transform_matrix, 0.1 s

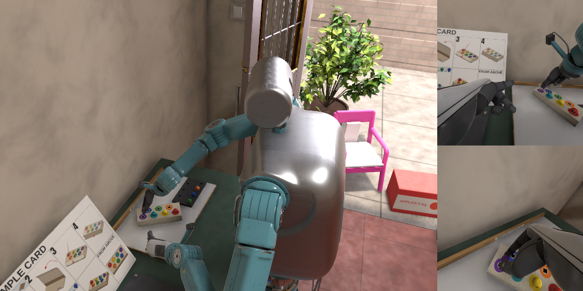R 539 -44 73, 30 38 -87, 45 -86 -22, 3, tips 15 32 124, 16 56 126, 7 45 63. L 392 123 104, 17 -68 -71, -97 -24 0, 0, tips 51 -87 90, 16 -56 126, 6 -44 74. Base. Camera -14 894 1117, 22 -79 -58, -96 -28 1
right matrix: 0.839 0.452 0.303 0.539 0.328 -0.864 0.381 -0.044 0.434 -0.220 -0.873 0.073; gripper: 0.003; thumb: 0.015 0.032 0.124; index: 0.016 0.056 0.126; middle: 0.007 0.045 0.063
left matrix: 0.173 -0.970 0.169 0.392 -0.688 -0.242 -0.684 0.123 0.705 0.002 -0.709 0.104; gripper: 0.000; thumb: 0.051 -0.087 0.090; index: 0.016 -0.056 0.126; middle: 0.006 -0.044 0.074
base: 0.000 0.000 0.000

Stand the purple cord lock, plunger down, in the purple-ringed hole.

right matrix: 0.853 0.420 0.309 0.544 0.299 -0.880 0.370 -0.035 0.427 -0.223 -0.876 0.070; gripper: 0.000; thumb: 0.016 0.044 0.121; index: 0.018 0.044 0.122; middle: 0.007 0.045 0.064
left matrix: 0.172 -0.970 0.169 0.392 -0.688 -0.241 -0.685 0.122 0.705 0.001 -0.709 0.104; thumb: 0.029 -0.043 0.078; index: 0.011 -0.053 0.125; middle: 0.006 -0.044 0.075
